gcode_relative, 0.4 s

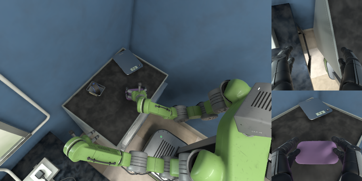R 526 -75 77, 50 -54 -68, -73 -68 -1, 91, tips 18 -58 148, 18 49 147, -18 56 146, -18 -58 146. L 568 373 67, 21 -15 -97, -26 -96 9, 126, tips 18 74 147, 18 -74 147, -18 -74 147, -18 74 147. Camera 337 379 969, 18 -44 -88, -82 -56 11

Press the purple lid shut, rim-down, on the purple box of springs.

T1 G91 G1 X1.1 Y-1.2 Z17.2 A-0.9 B-1.2 C0.1 S89.8
T1 M100 (thumb) 0.0 0.6 -0.9
T1 M100 (index) 0.0 10.2 0.2
T1 M100 (middle) 0.0 10.5 0.0
T1 M100 (ring) 0.0 -9.7 -0.3
T2 G91 G1 X-1.3 Y0.0 Z0.1
